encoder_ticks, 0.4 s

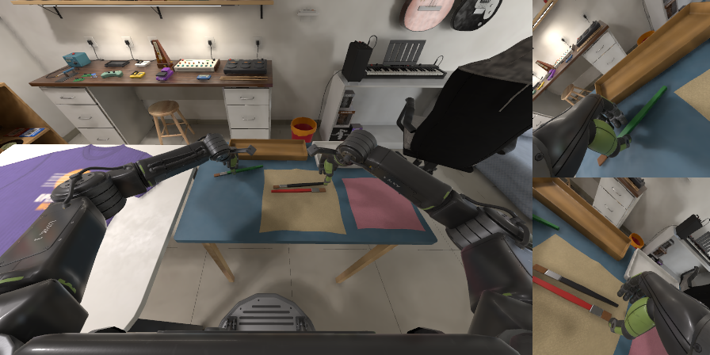R joints 55 44 -56 104 -136 83 -130, 528 -210 849, -11 0 -99, 99 -3 -11, 42, tips 15 18 124, 21 75 125, 4 75 125, -12 76 122, -27 78 109. L joints 70 30 -82 80 43 -63 59, 614 132 800, -2 0 -100, -100 0 2, 19, tips 15 -29 124, 21 -63 125, 4 -64 125, -13 -65 122, -27 -66 109. Torso joints 366. Base. Head 0 49. Camera 102 0 1332, 66 0 -75, 0 -100 0
2677,2553,1411,3230,502,2993,571,42,15,18,124,21,75,125,4,75,125,-12,76,122,-27,78,109,2845,2387,1115,2963,2537,1328,2716,19,15,-29,124,21,-63,125,4,-64,125,-13,-65,122,-27,-66,109,366,0,0,2048,2049,2602

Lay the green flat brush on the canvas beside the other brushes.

2677,2553,1411,3230,502,2993,571,42,15,18,124,21,76,125,4,75,125,-12,76,122,-27,78,110,2847,2379,1117,2943,2541,1335,2704,19,15,-30,124,21,-64,126,4,-64,125,-13,-64,122,-27,-66,109,366,0,0,2048,2049,2602
